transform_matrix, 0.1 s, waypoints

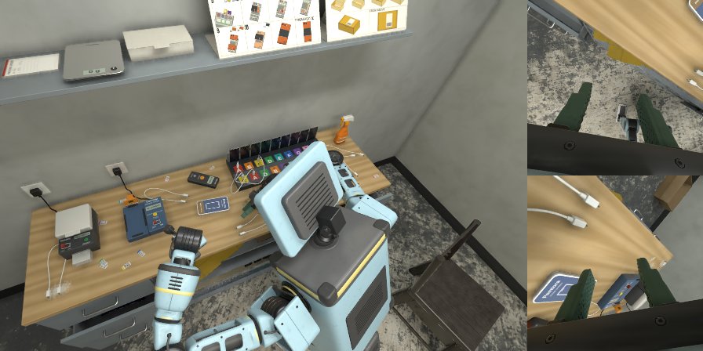R 498 12 934, 19 72 -67, -58 63 51, 52. L 434 338 1102, 25 0 -97, 0 -100 0, 55. Base. Camera 27 444 2036, 41 -47 -78, -70 -71 6
right matrix: -0.794 -0.576 0.194 0.498 -0.286 0.635 0.718 0.012 -0.537 0.515 -0.668 0.934; gripper: 0.052
left matrix: 0.967 -0.005 0.254 0.434 -0.004 -1.000 -0.002 0.338 0.254 0.001 -0.967 1.102; gripper: 0.055
base: 0.000 0.000 0.000

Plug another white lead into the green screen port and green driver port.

right matrix: -0.593 -0.775 0.217 0.484 -0.437 0.536 0.722 0.012 -0.676 0.333 -0.657 0.924; gripper: 0.055
left matrix: 0.967 -0.005 0.253 0.433 -0.004 -1.000 -0.003 0.339 0.253 0.002 -0.967 1.101
